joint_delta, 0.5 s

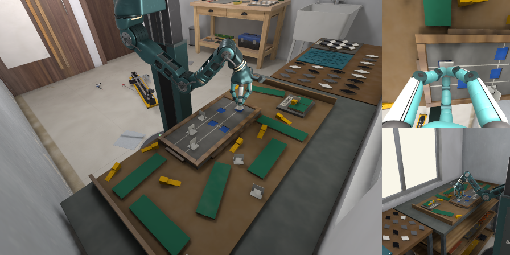R joints -99 50 90 22 -105 144, -28 538 72, 11 10 -99, 82 -58 3, 1, tips 0 -8 152, 6 4 152, -10 6 152. Torso joints 486. Base. Camera 684 861 563, -57 -51 -64, -62 78 -7

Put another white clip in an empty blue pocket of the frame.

R500500488500504500499t500505498i493496496m507496496 B500500500
